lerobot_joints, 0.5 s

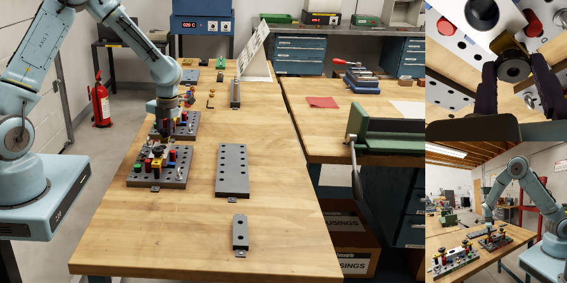R joints -62 35 -38 115 20 48 113, 434 252 90, 0 0 -100, -86 52 0, 33. Torso joints 569. Base. Camera 617 -812 600, -4 89 -45, 100 5 2
{"j1.pos": -62.2, "j2.pos": 34.5, "j3.pos": -38.0, "j4.pos": 115.2, "j5.pos": 19.8, "j6.pos": 47.8, "j7.pos": 112.6, "grip.pos": 45, "t1.pos": 568.6, "forward.pos": 0.0, "left.pos": 0.0, "turn_left.pos": 0.0}

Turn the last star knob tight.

{"j1.pos": -62.2, "j2.pos": 34.5, "j3.pos": -37.9, "j4.pos": 115.2, "j5.pos": 19.8, "j6.pos": 47.9, "j7.pos": 112.6, "grip.pos": 100, "t1.pos": 568.6, "forward.pos": 0.0, "left.pos": -0.1, "turn_left.pos": 0.0}
